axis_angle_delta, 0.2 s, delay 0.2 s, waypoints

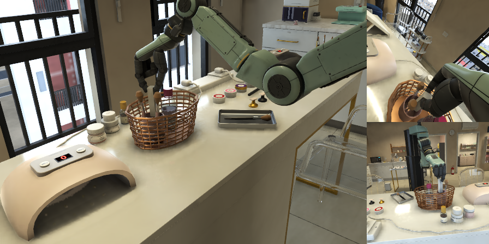R 643 -463 182, 3 9 -100, 92 -38 -1, 5, tips 21 40 148, 21 75 150, 9 54 76, -13 52 67. Camera 597 495 493, -4 -91 -41, -100 6 -4

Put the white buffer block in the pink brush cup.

position: 0.0 0.0 -4.0; rotation: -0.74 -0.62 -0.25 0.6; gripper: 0.0; thumb: 0.1 0.9 -0.3; index: 0.1 -0.8 -0.2; middle: 0.0 0.0 0.0; ring: 0.0 0.0 0.0
